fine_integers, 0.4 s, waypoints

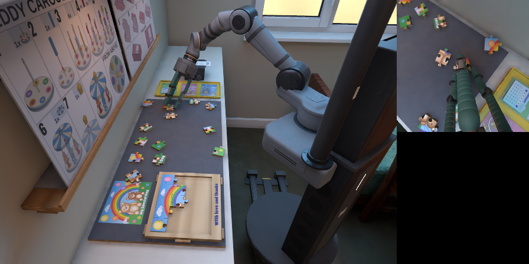R 574 314 37, -14 62 -78, 76 57 32, 46. Base. Camera -301 779 633, 64 -46 -61, -58 -82 1
57438,31442,3737,-10579,-24146,-7554,4602,0,0,0

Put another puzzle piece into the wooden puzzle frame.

57316,30898,3738,-10569,-24141,-7546,5723,-13,8,-1
